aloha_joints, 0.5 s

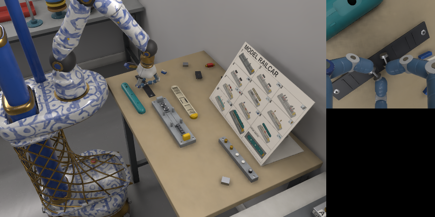R joints 35 24 14 125 18 41 -68, 396 -63 23, -1 32 -95, 86 49 16, 21, tips 0 -20 132, 14 8 131, -16 10 133. Torso joints 541. Base. Camera 9 -1216 950, 28 69 -67, 91 -41 -3
[0.615, 0.415, 0.244, 2.182, 0.311, 0.714, -1.182, 0.15, 0.000, -0.020, 0.132, 0.014, 0.008, 0.131, -0.016, 0.010, 0.133, 0.541, 0.000, 0.000, 0.000]

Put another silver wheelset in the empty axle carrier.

[0.617, 0.402, 0.243, 2.177, 0.310, 0.735, -1.178, 0.12, 0.000, -0.018, 0.132, 0.015, 0.008, 0.131, -0.015, 0.008, 0.131, 0.541, 0.000, -0.002, 0.000]
